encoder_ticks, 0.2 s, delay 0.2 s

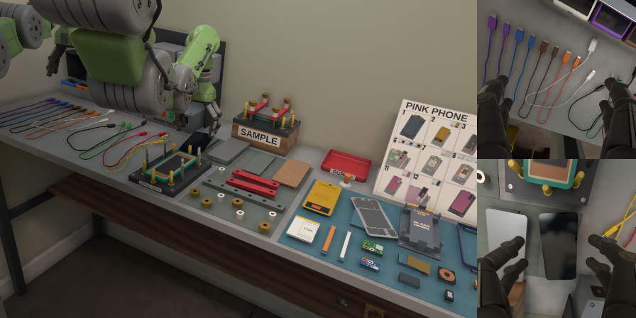R joints -25 34 25 45 130 133 47, 589 34 69, -2 -1 -100, -31 95 -1, 87, tips 18 -51 147, 18 51 147, -18 52 147, -18 -51 147. L joints 34 10 77 22 127 139 -148, 496 480 146, 0 0 -100, 50 -87 0, 126, tips 18 74 147, 18 -74 147, -18 -74 147, -18 74 147. Torso joints 733. Base. Camera -201 -565 498, 77 43 -46, 54 -84 11
1768,2434,2335,2563,3531,3565,2587,87,18,-51,147,18,51,147,-18,52,147,-18,-51,147,2437,2159,2919,2301,3490,3629,369,126,18,74,147,18,-74,147,-18,-74,147,-18,74,147,733,0,0,2048

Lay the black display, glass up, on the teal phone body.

1772,2534,2217,2508,3622,3425,2656,88,18,-51,147,18,52,147,-18,52,147,-18,-52,147,2437,2158,2921,2301,3490,3631,367,126,18,74,147,18,-74,147,-18,-74,147,-18,74,147,733,0,0,2048
